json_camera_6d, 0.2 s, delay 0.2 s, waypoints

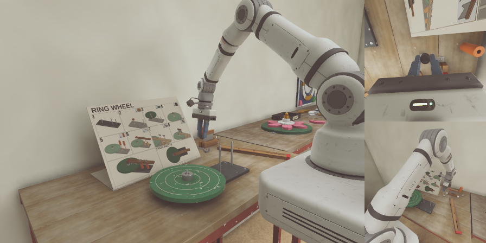R 93 61 1079, -8 99 12, -65 -14 74, 23. Base. Camera 370, -3 -98 -20
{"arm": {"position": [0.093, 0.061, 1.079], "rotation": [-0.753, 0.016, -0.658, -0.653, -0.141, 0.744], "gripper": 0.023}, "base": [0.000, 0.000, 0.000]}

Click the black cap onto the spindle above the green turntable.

{"arm": {"position": [0.106, 0.052, 1.022], "rotation": [-0.751, 0.025, -0.660, -0.656, -0.136, 0.742], "gripper": 0.000}, "base": [0.000, 0.000, -0.001]}
